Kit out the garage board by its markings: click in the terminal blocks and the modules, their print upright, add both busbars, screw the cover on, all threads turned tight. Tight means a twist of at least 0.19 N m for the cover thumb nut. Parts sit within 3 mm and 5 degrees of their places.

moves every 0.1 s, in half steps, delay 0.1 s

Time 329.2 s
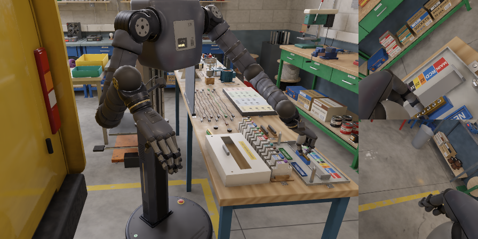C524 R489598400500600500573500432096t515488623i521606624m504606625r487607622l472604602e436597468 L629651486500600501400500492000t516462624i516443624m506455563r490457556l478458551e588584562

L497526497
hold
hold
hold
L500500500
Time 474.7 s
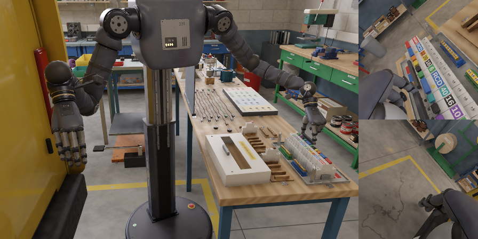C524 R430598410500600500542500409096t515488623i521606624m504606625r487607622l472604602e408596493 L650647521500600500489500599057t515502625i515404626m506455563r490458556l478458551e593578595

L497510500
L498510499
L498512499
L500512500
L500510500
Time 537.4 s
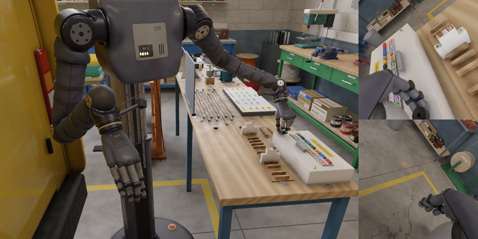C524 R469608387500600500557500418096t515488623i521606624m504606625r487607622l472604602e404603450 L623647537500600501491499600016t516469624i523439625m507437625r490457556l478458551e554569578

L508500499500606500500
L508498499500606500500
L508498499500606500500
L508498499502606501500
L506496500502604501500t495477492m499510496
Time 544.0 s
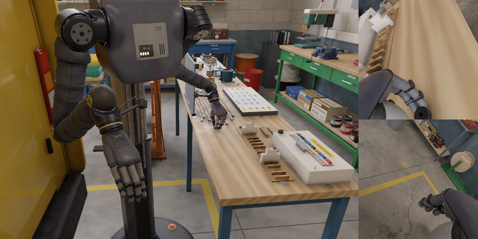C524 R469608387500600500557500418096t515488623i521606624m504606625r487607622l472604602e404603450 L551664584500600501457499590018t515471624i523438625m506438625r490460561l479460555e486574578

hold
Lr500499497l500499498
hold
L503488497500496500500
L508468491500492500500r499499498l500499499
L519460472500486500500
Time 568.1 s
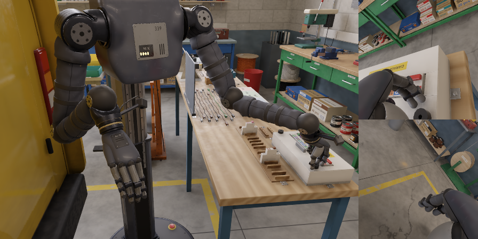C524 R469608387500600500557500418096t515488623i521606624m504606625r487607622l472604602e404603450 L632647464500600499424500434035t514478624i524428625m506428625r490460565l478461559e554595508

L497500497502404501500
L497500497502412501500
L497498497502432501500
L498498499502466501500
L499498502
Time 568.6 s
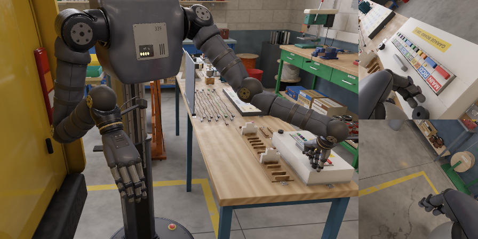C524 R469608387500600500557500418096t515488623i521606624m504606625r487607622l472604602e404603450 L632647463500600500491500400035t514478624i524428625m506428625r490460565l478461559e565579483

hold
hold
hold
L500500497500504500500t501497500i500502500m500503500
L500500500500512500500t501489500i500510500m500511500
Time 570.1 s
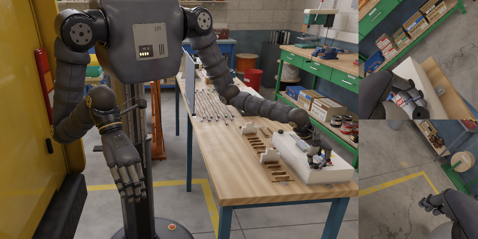C524 R469608387500600500557500418096t515488623i521606624m504606625r487607622l472604602e404603450 L631647463499600501400499500016t517468623i524439624m506437624r490460561l479461555e555596523

L504500501498600499500
L504500501498598499500r500499497l500499498
L504500501499588502500
L506500502499578502500
L506500502499574502500t498478492r499499499l500499498
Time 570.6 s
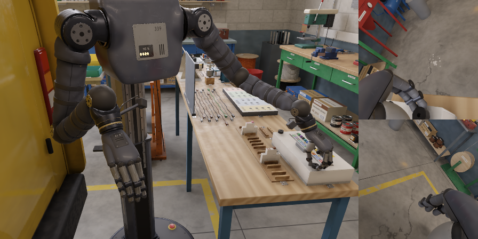C524 R469608387500600500557500418096t515488623i521606624m504606625r487607622l472604602e404603450 L630647463500600501437499578016t517469624i523439624m507437625r491459557l479459552e568583544

L507500501499572502500
L509500502499572502500
L509500502498578499500r500499499
L508500499498584499500
L508500499499582502500
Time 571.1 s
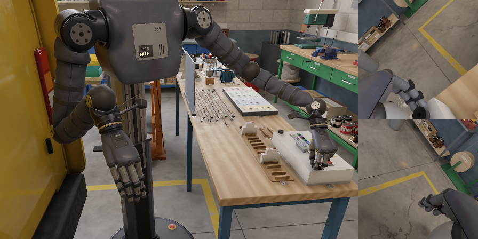C524 R469608387500600500557500418096t515488623i521606624m504606625r487607622l472604602e404603450 L630647464501600501504499600016t517469624i523439625m507437625r490458556l478458551e578575538

L508500499499578502500
L508498497500568500500
L507498495500540500500
hold
L505498497t496478491i499508497r500499500
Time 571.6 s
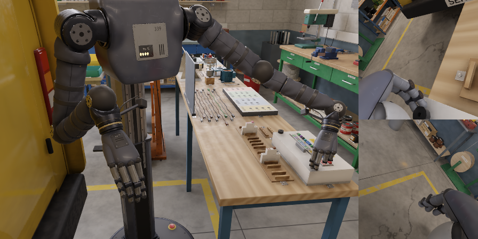C524 R469608387500600500557500418096t515488623i521606624m504606625r487607622l472604602e404603450 L631647464500600500557500582016t518469624i523439625m507437625r490458556l478458551e584570516

hold
L505498497500500500500
hold
hold
L501500498500500500500
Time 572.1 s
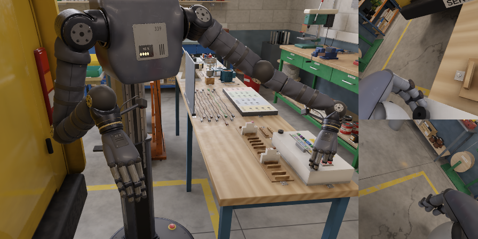C524 R469608387500600500557500418096t515488623i521606624m504606625r487607622l472604602e404603450 L631647464500600500557500582016t517469623i524439624m507437625r490457556l478458551e584570515

hold
Lt497478492i499506498
hold
L501500498500500500500
hold
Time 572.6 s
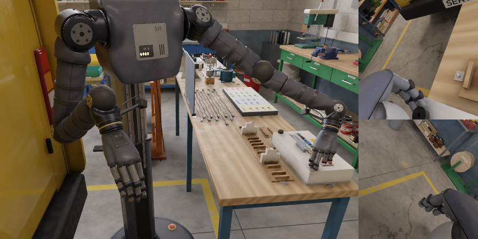C524 R469608387500600500557500418096t515488623i521606624m504606625r487607622l472604602e404603450 L631647464500600500558500582016t515469623i524439624m507437625r490457556l478458551e584570515

L501500498
hold
L500500500500500500500
hold
L501500498
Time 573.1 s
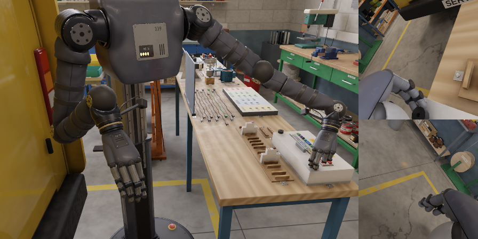C524 R469608387500600500557500418096t515488623i521606624m504606625r487607622l472604602e404603450 L630647464500600500558500581016t514469623i523440624m507436625r490457556l478458551e584570516

hold
hold
L504500495500494500500t500489497i500503499m499507498
L508498494500484500500t501500500i500501500m500501500
L508500494500462500500t500501500i500498500m500498500
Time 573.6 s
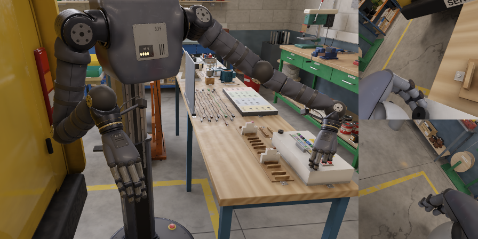C524 R469608387500600500557500418096t515488623i521606624m504606625r487607622l472604602e404603450 L631647464500600500555500583017t514470624i524439624m507436625r490457556l478458551e584570516

L508500497501438498500t499502500i499497500m500497500
L506500500501420498500t498502500i500496500m500496500
L503500503498412499500t499506500i500494500m500494500r500501502l500501501
L499500502498414499500t500506500i500493500m500495500r500500504l500502505
L496498499498420499500i500495501r500501505l500501504e467516554
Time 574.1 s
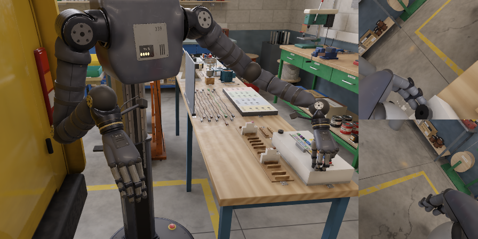C524 R470608387500600500557500418096t515488623i521606624m504606625r487607622l472604602e404603450 L632647464500600501493499600028t514475624i524433625m507430625r490457557l478459551e578575536

L497498497497422500500r500501503l501502504e453540528
L498502499499422502500r500503504l501501504
L500502500500420500500l501501504e448552490
L501500498501412498500i500499500r500502503
L500502500502406501500r500500502
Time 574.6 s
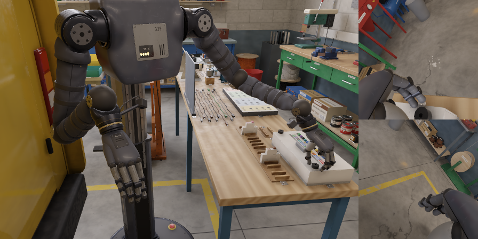C524 R469608387500600500557500417096t515488623i521606624m504606625r487607622l472604602e404603450 L631647463500600500427500568034t514478624i524429626m507428625r490460564l479461558e566585543

L500500500502400501500l500500501
L500502500503396500500r500499501
L498502499503396500500r500499501
L498502499503396500500
L498502499502396501500
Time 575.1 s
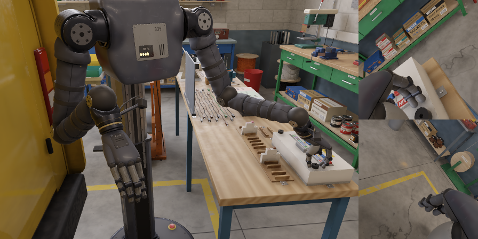C524 R469608387500600500557500418096t515488623i521606624m504606625r487607622l472604602e404603450 L632647464500600499402500480035t514478624i524428626m507428625r490460566l479461560e552598521

L497502497502396501500e521470389
L498500496503396503500
L498498499503398503500
L495500496502408501500
L497500497502418501500
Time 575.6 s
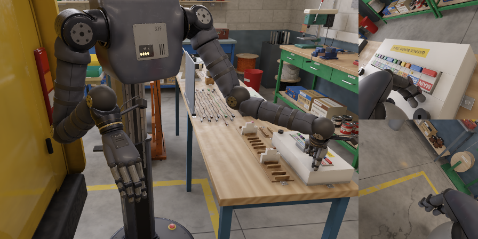C524 R469608387500600500557500418096t515488623i521606624m504606625r487607622l472604602e404603450 L632647464501600499461500408035t514478624i524428626m507428625r490459566l479461560e557589492

L497498497500446503500
L498496499500478503500
hold
L499498502500500500500
hold
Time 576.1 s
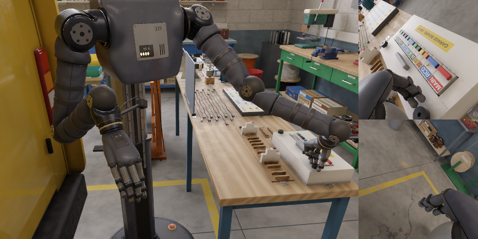C524 R469608387500600500557500418096t515488623i521606624m504606625r487607622l472604602e404603450 L632647464500600500493500400035t514478624i524428626m507428625r490459566l479461560e566577482

hold
L500500500500504500500t501499501i500503500m499503500
L500500500500512500500t501490501i500511500m499511500
L500502500500536500500t500489500i500513500m500512500
L500502500500562500500t500491500i500506500m500505500
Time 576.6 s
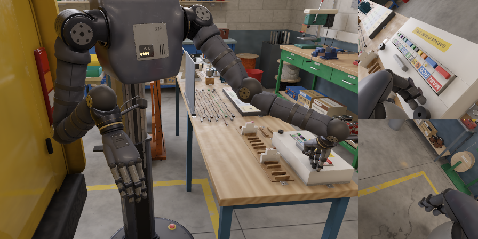C524 R469608387500600500557500418096t515488623i521606624m504606625r487607622l472604602e404603450 L632647464500600500485500401024t515474625i524434626m506434626r490459566l479461560e564579483

L500500500500584500500t500494498i499501499m500502498e452572578
L500500500500596500500t501484494i499504497m500506496r500500497l500499498
L500502500498600499500t502476490i498509496m500511494l501500497
L502500501498602499500t501477491l501499497
L502498501498602499500t501477491i498510497m499512495r500500497l501499497
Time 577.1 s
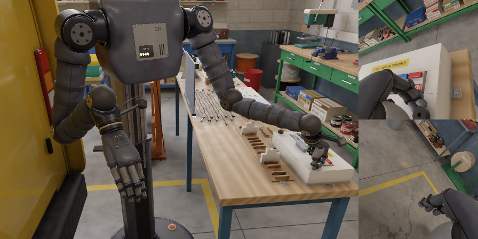C524 R469608387500600500557500418096t515488623i521606624m504606625r487607622l472604602e404603450 L631647463499600500416500445017t517469624i523439624m506436624r490460563l479461557e553595503

L503498503500600500500t500477492e512500613
L504498501500600500500r500500497l500500498
L504498501497602500500t498478492r500500497l500500498
L503498503497602500500
L504498501497598500500t498477492m501511496r499499497l500499498
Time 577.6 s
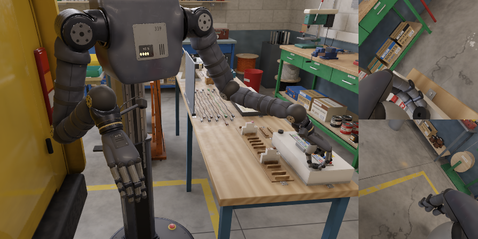C524 R469608387500600500557500418096t515488623i521606624m504606625r487607622l472604602e404603450 L631647463500600501407499537016t517469624i523439625m505437624r491460559l479460554e556594532

L504500501499590502500
L504498501499584502500
L506498502499578502500r500499499l500499499
L506500502497574500500
L506500502497576500500
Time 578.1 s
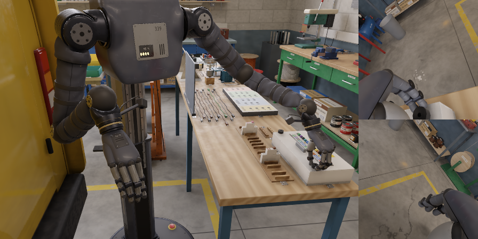C524 R469608387500600500557500418096t515488623i521606624m504606625r487607622l472604602e404603450 L631647464500600501463499593016t517470624i523439625m506437625r490458557l478459552e572579544

L507498501500580500500t498477491i499509497r500499499l500500499
L507498501500584500500
L507500498499582502500
L507498498499578502500
L504496498499562502500
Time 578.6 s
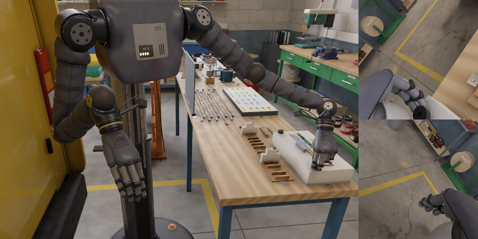C524 R469608387500600500557500418096t515488623i521606624m504606625r487607622l472604602e404603450 L631647464500600500538499593016t517469624i524439625m506437625r490457556l478458551e580575527

L505496497500532500500
L504496498500510500500t497478492
L504496498
hold
hold
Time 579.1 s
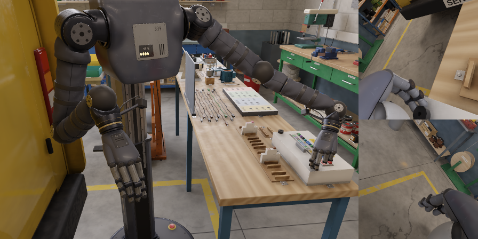C524 R469608387500600500557500418096t515488623i521606624m504606625r487607622l472604602e404603450 L631647464500600500557500582016t516469624i524439625m506437625r490457556l478458551e584570515

L501500498500500500500
hold
L501500498
hold
Lt498485495i499506498m500508497
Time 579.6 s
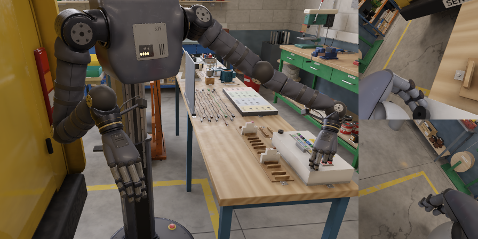C524 R469608387500600500557500418096t515488623i521606624m504606625r487607622l472604602e404603450 L631647464500600500558500582016t515469624i524439625m506437625r490457556l478458551e584570515

L504498495500492500500t500496499i500501499m500502499
L505498497502480501500t500501500i500499500m500499500
L505498497500456500500t500502500i500497500m500497500
L505500497500432500500t500503500i500496500m500497500
L503500500500416500500t499504500i500495500m500495500r500500501l500500501
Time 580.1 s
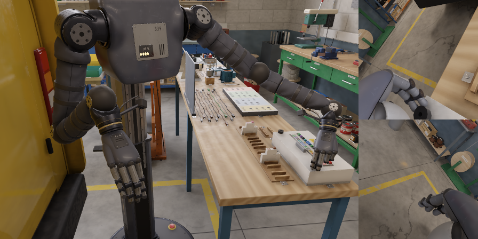C524 R469608387500600500557500418096t515488623i521606624m504606625r487607622l472604602e404603450 L631647464501600501537499593022t516472624i525436625m506435625r490457556l478458551e582573522

L502498501500410500500t499506500i499493500m500494500r500500503l500501504
L500498500498416499500i499494501r500501504l500501503
L498498499498422499500r500502507l501502505e473512550
L497500497500426500500t500501500r500501504l500500503
L500500497500426500500r500499503l500500503
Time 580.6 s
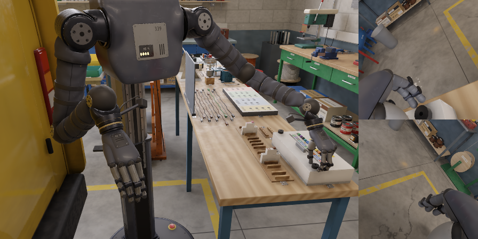C524 R469608387500600500557500417096t515488623i521606624m504606625r487607622l472604602e404603450 L631647464500600501462499592035t515478624i524428625m506428625r490459562l478460555e574578542

L500500497498420499500r500500502l500500502e454546492
L500500500500412500500
L502500501500406500500
L503500500501402498500r500501502l501500501
L501500498503398500500
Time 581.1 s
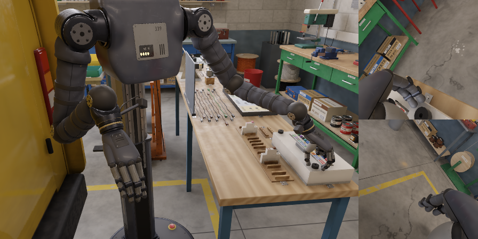C524 R469608387500600500557500417096t515488623i521606624m504606625r487607622l472604602e404603450 L631647464500600500407500537035t515478624i524428626m506428625r490459564l478460558e561590538

L500502500502396501500
L498502499502396501500l500501501
L498502499502396501500
L497500497503396500500
L497500497503396503500
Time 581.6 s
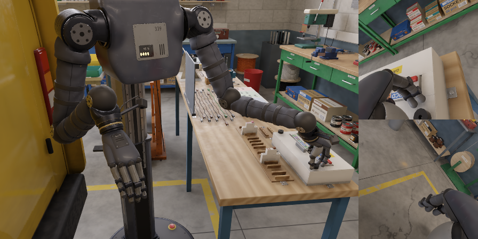C524 R469608387500600500557500418096t515488623i521606624m504606625r487607622l472604602e404603450 L632647464500600499418499443035t515478624i524428626m506428625r490460566l478461560e552597510

L497500497503400503500
L497500497502408501500
L498500499502418501500
L497498500502446501500
hold
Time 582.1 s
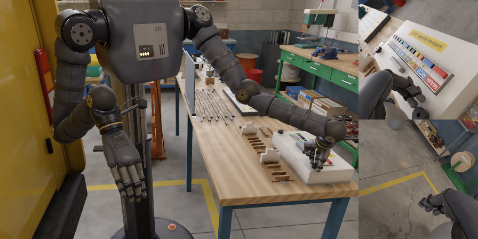C524 R469608387500600500557500418096t515488623i521606624m504606625r487607622l472604602e404603450 L632647463500600500488500401035t515478624i524428626m506428625r490460566l478461560e563580484

hold
hold
hold
hold
L501500498499504502500t500494500i500507500m500506500
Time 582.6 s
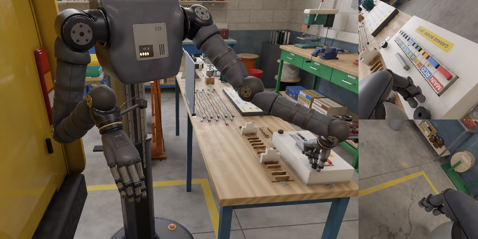C524 R469608387500600500557500418096t515488623i521606624m504606625r487607622l472604602e404603450 L631647464500600500492500400035t515478624i524428626m506428625r490460566l478461560e565577482

L500500500499512502500t500489500i500513500m500512500
L500500500500536500500t500489500i500512500m500512500
L499500502500562500500t500491500i500507500m500505500e456564555
L498500499500582500500t500497499i499502499m500502499
L498502499500596500500t501487495i499506497m500506496r500500498l501499498
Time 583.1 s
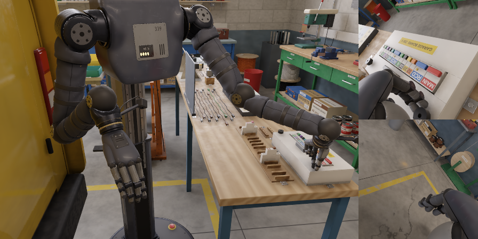C524 R469608387500600500557500418096t515488623i521606624m504606625r487607622l472604602e404603450 L632647464499600500458500409019t515471625i524439626m506436626r490460566l478461560e560585488

L499502502498600499500t502478491i498511495m499511494r500500497
L499500502498600499500t502476491i498512496m499512495l501500497e482534613
L500500503500600500500t501476491i498512496m499512495r500500497l500500498
L500500503500600500500r500500497l500500498
L502500504498600499500t500476491r500500497l500500498
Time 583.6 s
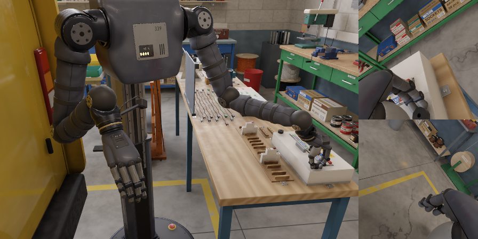C524 R469608387500600500557500418096t515488623i521606624m504606625r487607622l472604602e404603450 L631647463500600501402500480016t517469624i524440625m505438625r490460562l479460556e552597515

L503500503497602500500t499477492r500500497l501499498e542468605
L503500503499600502500
L505500504499598502500r500499497l500499498
L505500504499592502500
L507500504499582502500
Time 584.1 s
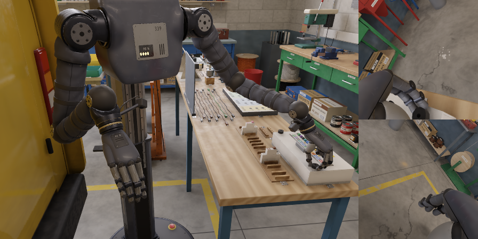C524 R469608387500600500557500418096t515488623i521606624m504606625r487607622l472604602e404603450 L630647463500600501427499568015t516469624i524441625m505438625r491460558l479459553e564587541

L507500504499576502500r499499498l500499498
L507500504497574500500
L510500503497574500500
L510500501500580500500t498477491r500498499
L510498501500584500500
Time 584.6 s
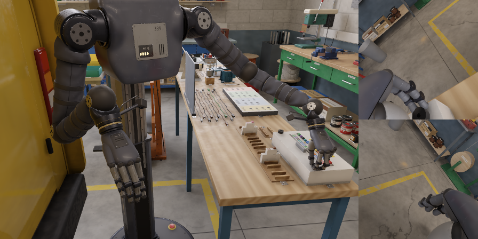C524 R469608387500600500557500418096t515488623i521606624m504606625r487607622l472604602e404603450 L630647464500600501492499600015t517469624i524441625m505438625r490459556l478458551e576576541

L510498501499580502500
L510500498499576502500
L508498497499562502500
L508496497500532500500
L507498495500508500500
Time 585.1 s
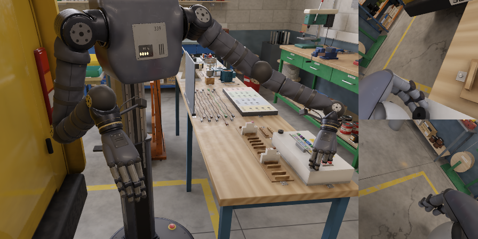C524 R469608387500600500557500418096t515488623i521606624m504606625r487607622l472604602e404603450 L630647464500600500556500583015t517469624i525441625m505438625r490457556l478458551e583571517

hold
Lt496477491m501512495
L501502498500500500500
hold
hold
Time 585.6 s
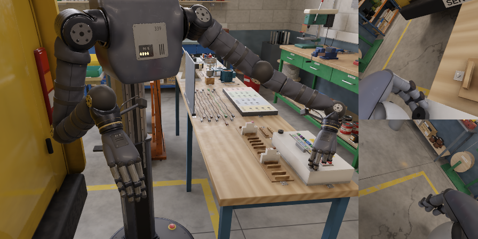C524 R469608387500600500557500418096t515488623i521606624m504606625r487607622l472604602e404603450 L630647464501600500558500582015t514469624i524441625m507437625r490457556l478458551e584570515

hold
L507498495500494500500t500483495i498507498m499509497
L509498492500486500500t500495499i499502499m500503499
L511498493500462500500t500501500i500499500m500499500
L510500495500434500500t500502500i500498500m500498500
